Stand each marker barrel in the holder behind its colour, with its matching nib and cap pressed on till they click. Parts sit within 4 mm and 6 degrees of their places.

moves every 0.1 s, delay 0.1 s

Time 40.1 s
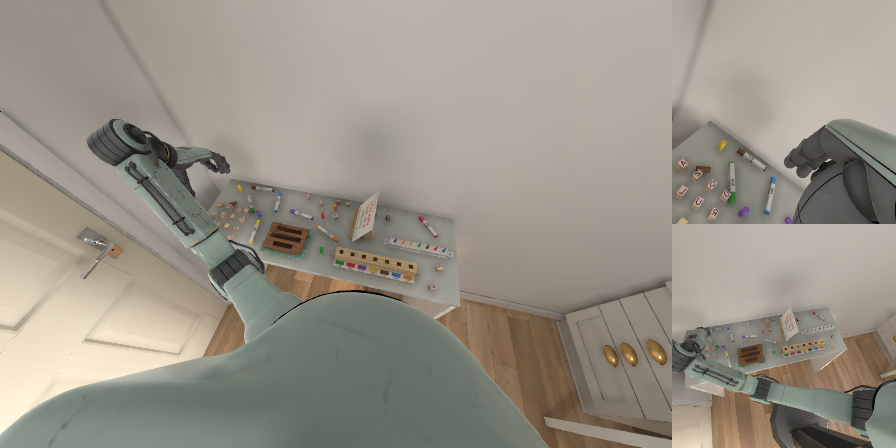C554 R400623379500600500524500597115t519487648i527625649m505626650r484626645e443623305 E513555

hold
R502500501 B500500501
R504500502500501500500 B501500505
R506500502 B501500511
R506500503500501500500 B501500515
R507500503500502500500 B502500518
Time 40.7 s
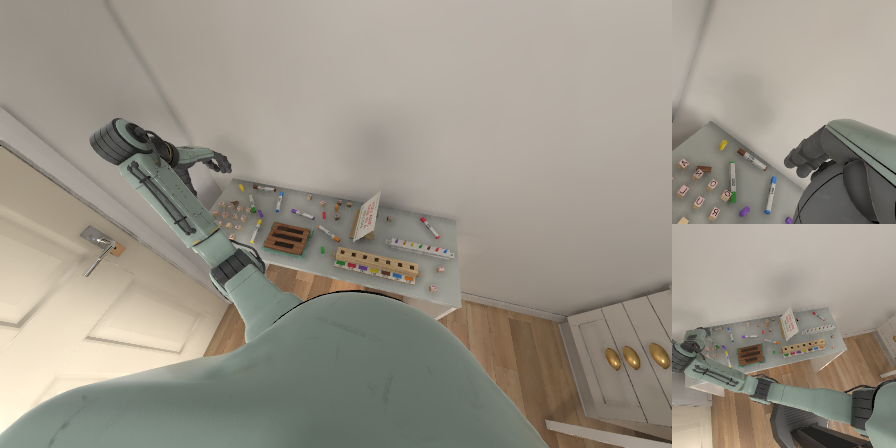C554 R402623379500600500525500597115t519487648i527625649m505626650r484626645e444624305 E513555

R511499505500502500500 B502500519
R514500507500502500500 B502500518
R515500508500503500500 B502500515
R515500508500503500500 B501500512
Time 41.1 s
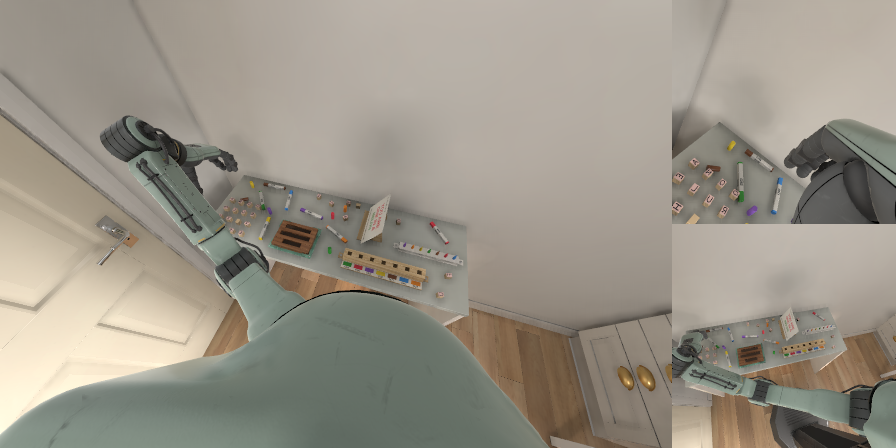C554 R406623382500600500527500596115t519487648i527625649m505626650r484626645e446624307 E513555

R513500508500503500500 B500500507
R511500506
R510500505501502500500
R508500504
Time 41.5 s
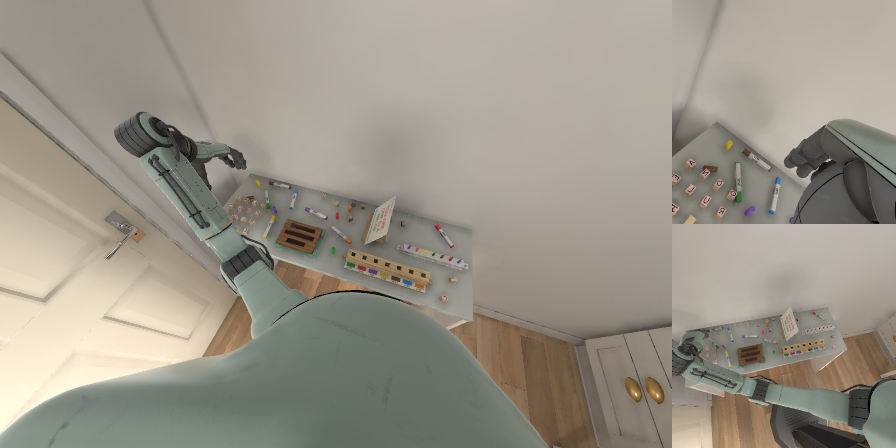C554 R412623385500600500531500595115t519487648i527625649m505626650r484626645e449625309 E513555

R505500503
hold
hold
hold
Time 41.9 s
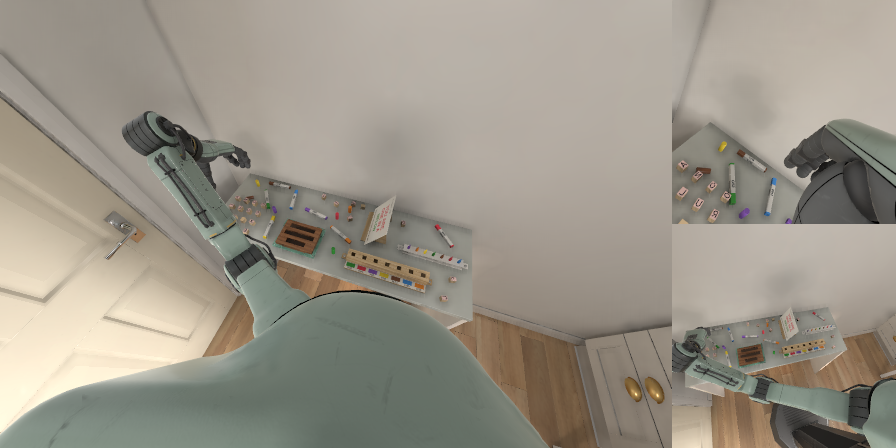C554 R414623386500600501532500595115t519487648i527625649m505626650r484626645e450625309 E513555

R500501500
R501507500e500507500
R501515500e500516500
R500522500e500522500
R499525500e501524499
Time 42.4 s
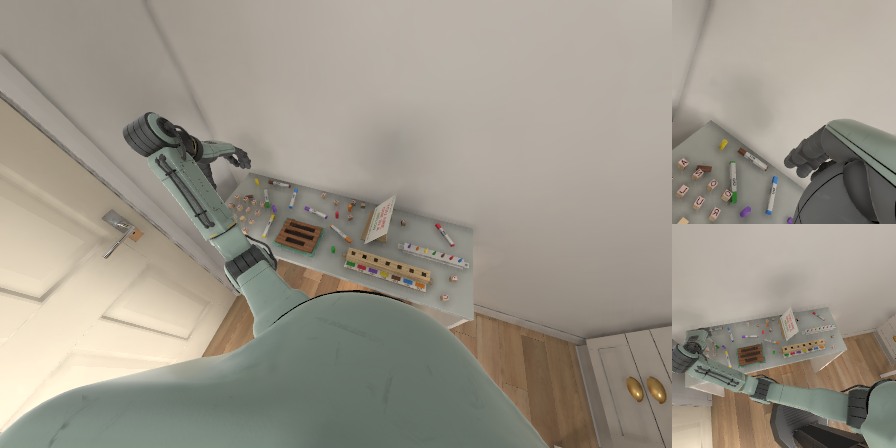C554 R414623386500600501532499595115t519487648i527625649m505626650r484626645e450625309 E513555

R500526500e501524498
R500523500e501522499
R500516500e499518501
R500507500e498511503
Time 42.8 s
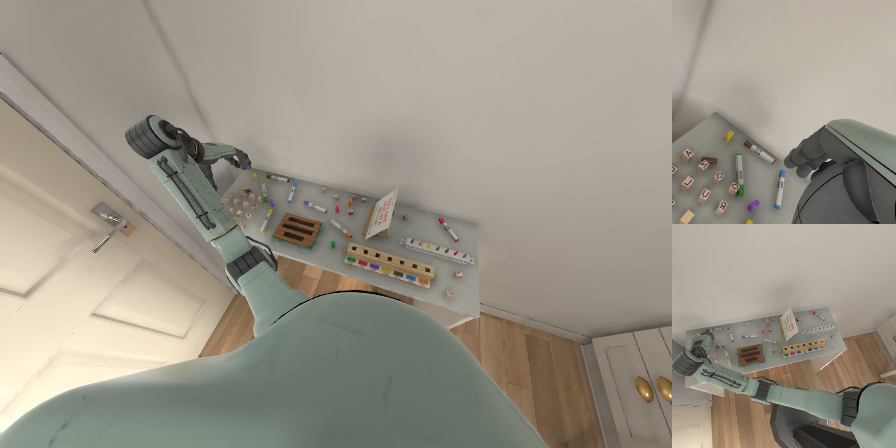C554 R414625386500600501532499595115t519487648i527625649m505626650r484626645e450626309 E513555

hold
hold
hold
hold
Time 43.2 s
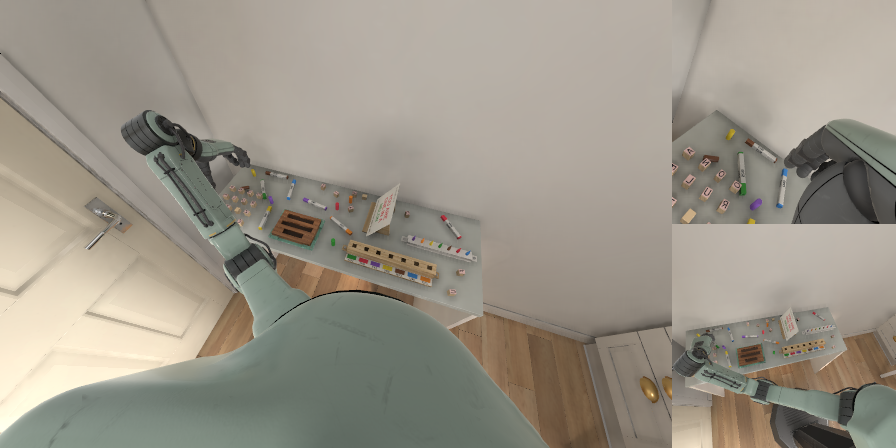C554 R414622386500600501532499595115t519487648i527625649m505626650r484626645e450625309 E513555

hold
hold
Ri501500500m501500500r500482501
Ri503500500m502500500r500449490
Rm502500500r502428457
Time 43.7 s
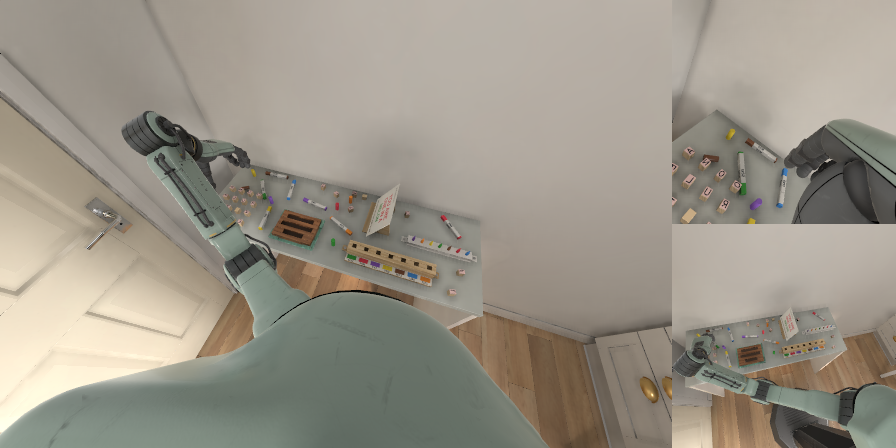C554 R414623386500600501532499595115t519487648i528625649m505626650r484621646e450625309 E513555

Rm502500500r503447439
Rr502479450
Rr501498477
hold
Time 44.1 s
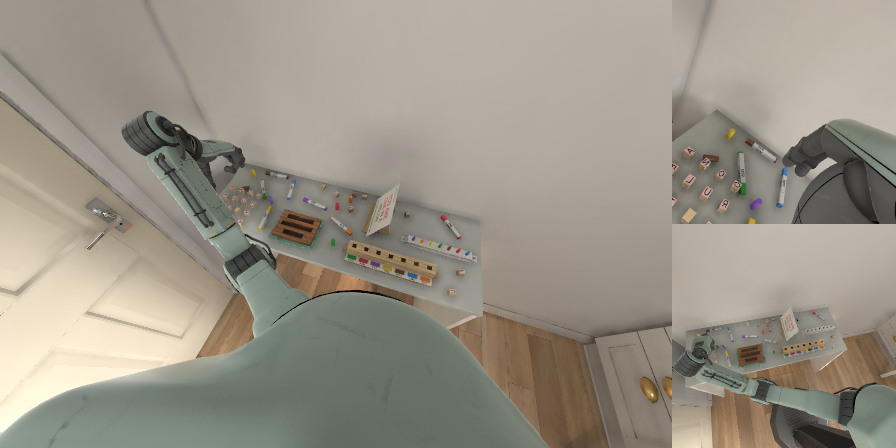C554 R414623386500600501532499595115t519487647i530625649m508626650r486548587e450625309 E513555

R501501500t500501500i500496501m500499500r500500498
R508506504501501500500t500504501i500493501m500496500
R519512509501503500500t500507501i500491500m500492500
R532516513502505499500t500509501i501491500m500490500
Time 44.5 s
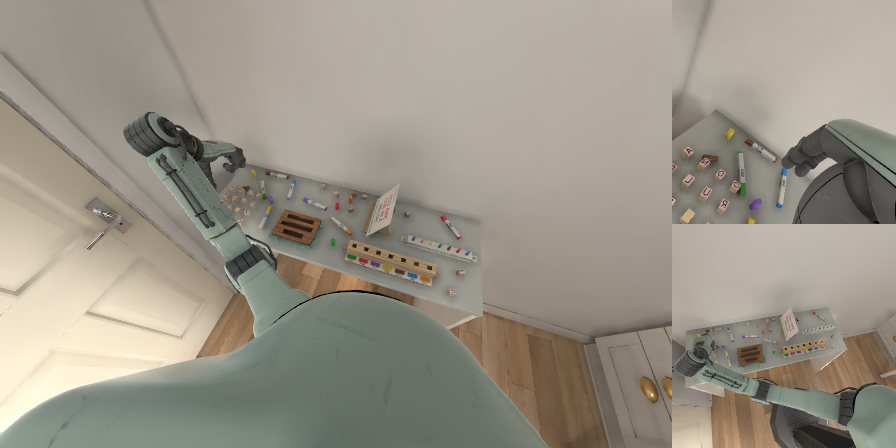C554 R415624387500600501533499594115t520489648i530620650m508624650r486548580e451626309 E513555

R543518515503507499500t500510500i501490500m500489500
R550516513503508499500t500511500i500490500m500490500
R553513509503508499500t500511500i500490500m500490500
R555510507503507499500t500511500i500490500m500490500
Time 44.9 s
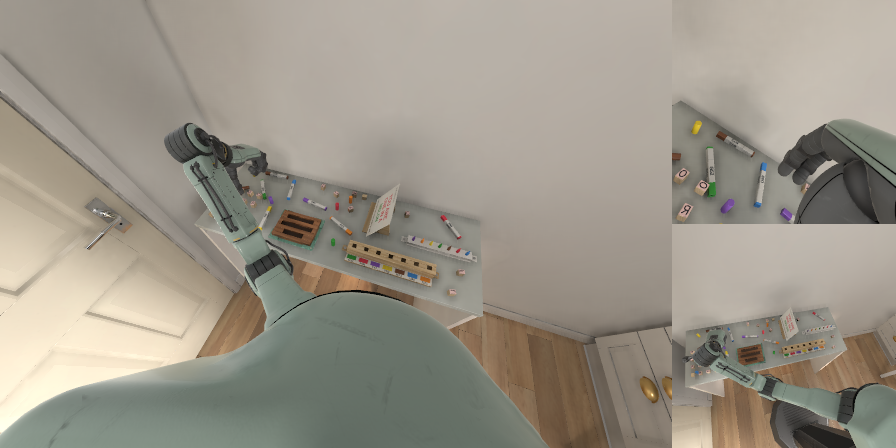C554 R433631393501600505542495591088t520502649i531607650m508611650r486548580e460633309 E513555

R556508505502507499500t500511500i500489500m500489500
R556506504502507500500t500510500i500489500m500489500
R556505503502507500500t500510500i500489500m500489500
R556504501501507499500t500509500i500490500m500489500
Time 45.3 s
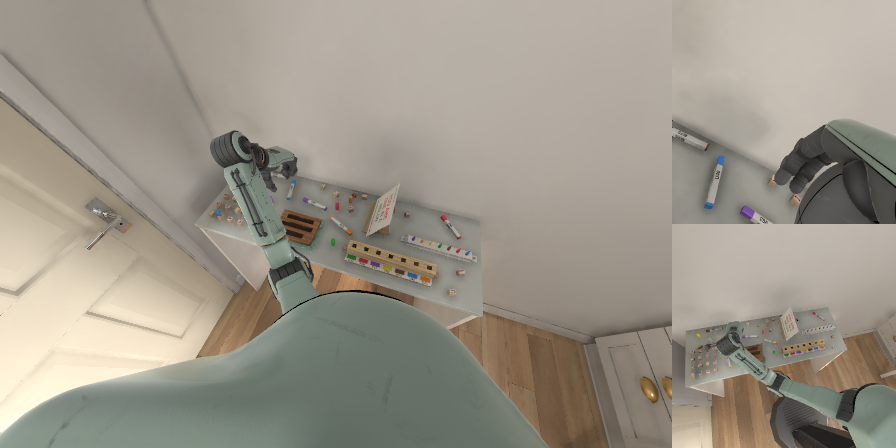C554 R457635395502600508551492585061t520515649i531593650m508597650r486548580e473640308 E513555

R556504500501506499500t500509500i500490500m500489500
R556503500501506500500t500510500i500493500m500490500
R557503499501507500500t500510500i500494500m500495500
R556502498501507500500t500509500i500495500m500495500
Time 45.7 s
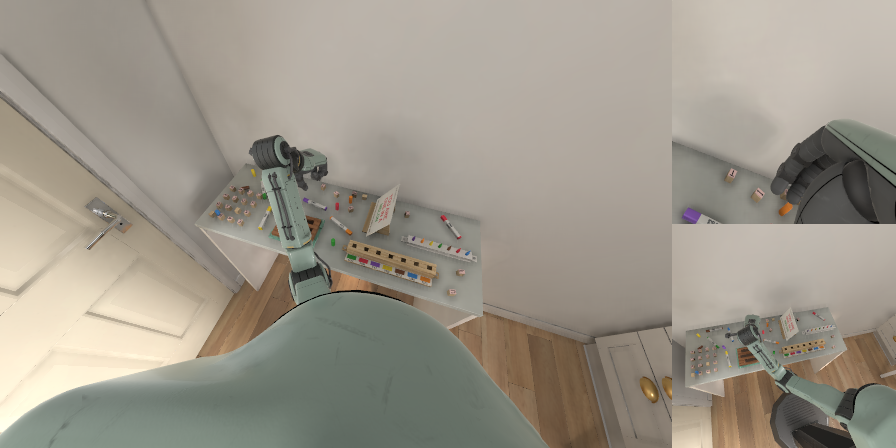C554 R482636396502599510559491580036t520527649i531581650m508583650r486548580e485644307 E513555

R556503497500506499500t500504500m500495500
R556503497500506500500m500499500
R556504497500506500500t500507498i499496499m500496499r500500498
R556504496500506500500t500502500i500500499m500499500r501500500
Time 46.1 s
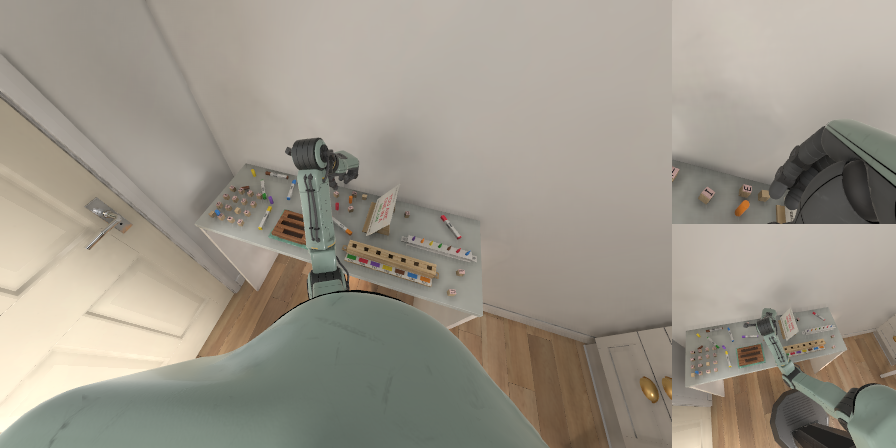C554 R507638395503599510567490574023t520534649i531576650m508577650r486548580e496647306 E513555

R557505496500507500500i500501500
R556505496500507500500r500500501
R556506496499506500500
R555507496499506500500
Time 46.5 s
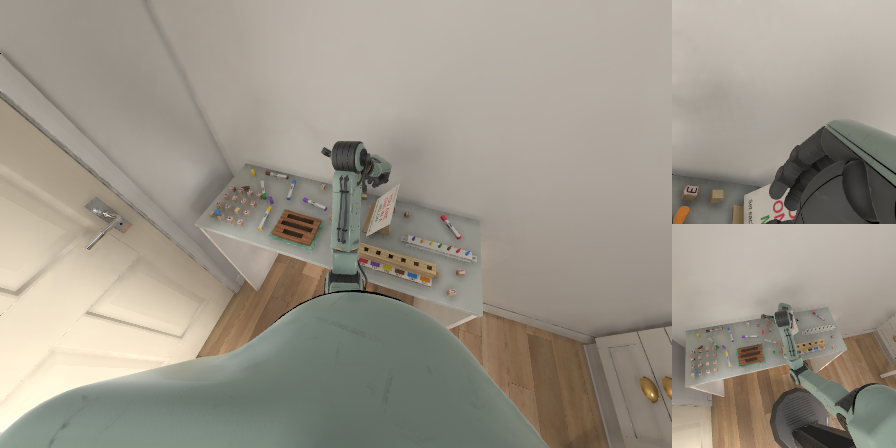C554 R532640393503599510574491567021t520537649i531576650m508576650r487548580e507648304 E513555

R556508496499507500500
R555510496499507501500
R555511496499506501500
R554513496499506500500
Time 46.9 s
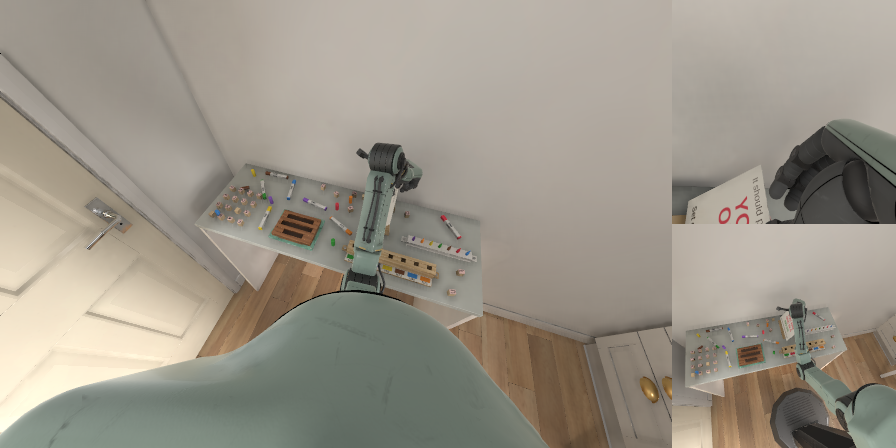C554 R557643391502600507580494560021t520536649i531576650m508576650r487548580e518647304 E513555

R554515496499507500500
R553518497499507500500
R552520498499507500500
R551523498498507500500
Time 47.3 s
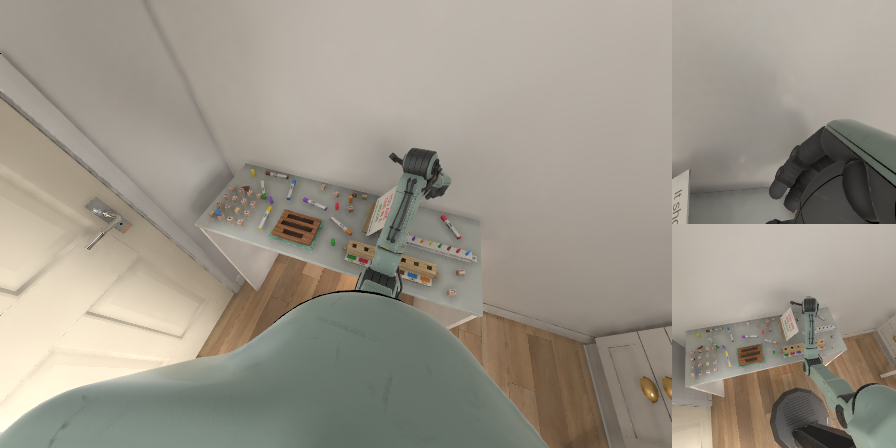C554 R581650389501600505585497552021t520536649i531576650m508576650r487548580e528645303 E513555

R550525498498508500500
R546528500498508500500
R541532501498508500500
R529529501499507500500
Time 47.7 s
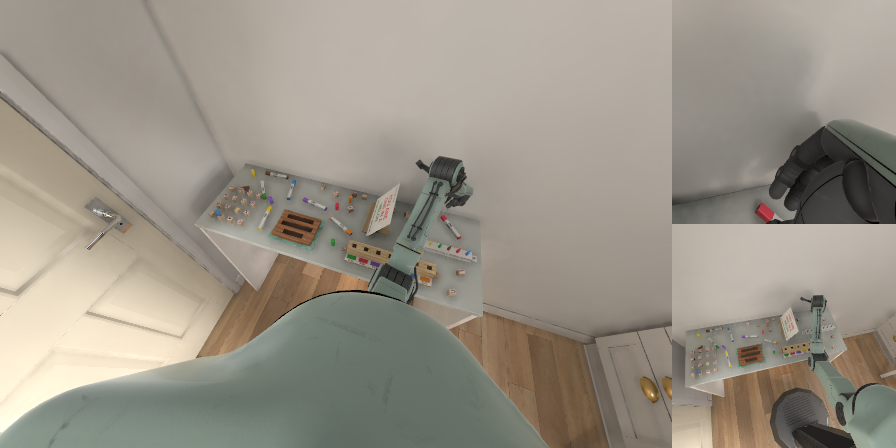C554 R603661388500600501591500542021t520536649i531576650m508576650r487548580e537641304 E513555

R517524501500506499500
R508515503
Ri501505501
hold
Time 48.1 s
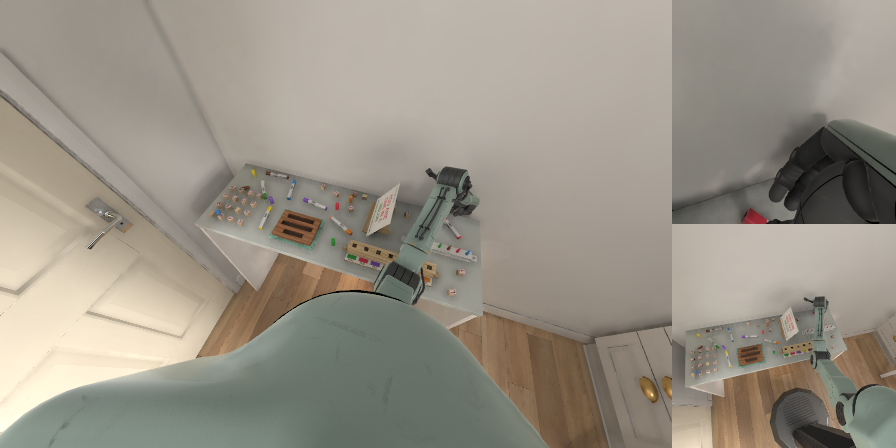C554 R612671388500600501594500534019t520536649i530572649m508576650r487548580e540640305 E513555

Ri502506501
Ri502507501
R499503504i502507501
R499506503498499501500i502507501
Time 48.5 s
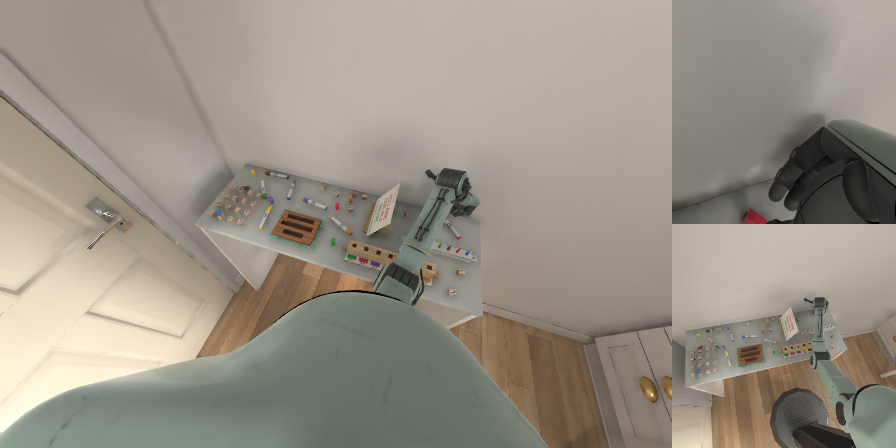C554 R612672387501600501594499533019t520536649i530573650m508576650r487548580e540640304 E513555

R499508502i502507501
R499509501498499502500
R499511502
R499515503498499501500
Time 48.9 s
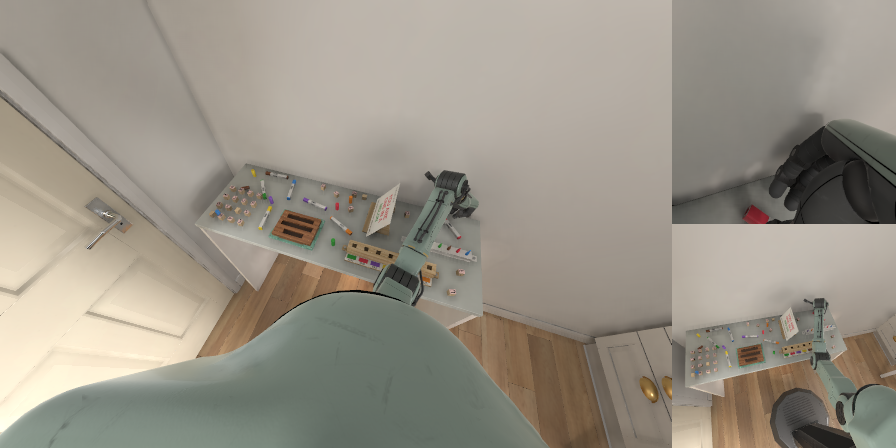C554 R612674386500600501594499534022t520536649i531578650m508576650r487548580e539641303 E513555

R498516503
R498515503
R498512503i500502500
R498508504i500501500
